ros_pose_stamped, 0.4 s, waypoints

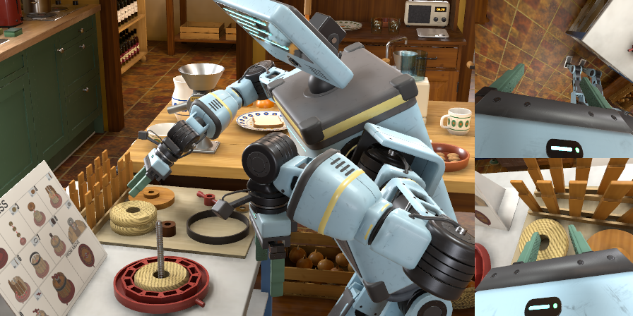R 512 -446 108, 72 6 -69, 3 -100 -6, 56. L 306 411 310, 0 0 -100, 0 -100 0, 110. Base. Camera 546 1473 944, -16 -92 -37, -98 17 0
right_pose: {position: {x: 0.5118, y: -0.4458, z: 0.1084}, orientation: {x: -0.920, y: -0.002, z: -0.391, w: 0.031}}
right_gripper: {position: 0.0557}
left_pose: {position: {x: 0.3064, y: 0.4107, z: 0.3102}, orientation: {x: 1.000, y: 0.000, z: -0.002, w: 0.000}}
left_gripper: {position: 0.1100}
base: {forward: 0.0000, left: 0.0000, turn_left: 0.000}

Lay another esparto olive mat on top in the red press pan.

right_pose: {position: {x: 0.5143, y: -0.4481, z: 0.0680}, orientation: {x: -0.920, y: 0.000, z: -0.391, w: 0.033}}
left_pose: {position: {x: 0.3060, y: 0.4111, z: 0.3105}, orientation: {x: 1.000, y: 0.000, z: -0.002, w: 0.000}}
